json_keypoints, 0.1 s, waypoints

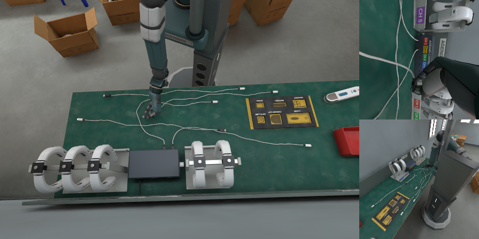R 38 546 85, 47 53 -71, -73 68 2, 6, tips 15 32 125, 16 59 126, 7 45 63. Base. Camera -287 776 989, 17 -29 -94, -91 -42 -3
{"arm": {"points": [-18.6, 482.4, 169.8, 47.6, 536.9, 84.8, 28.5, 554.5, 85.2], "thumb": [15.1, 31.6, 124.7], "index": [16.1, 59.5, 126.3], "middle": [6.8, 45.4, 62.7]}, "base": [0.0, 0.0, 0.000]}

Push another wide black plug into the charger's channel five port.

{"arm": {"points": [-44.6, 497.9, 177.4, 16.2, 557.1, 92.0, 0.9, 570.0, 92.4], "thumb": [15.8, 41.7, 122.3], "index": [17.5, 48.4, 122.9], "middle": [6.8, 45.4, 62.6]}}
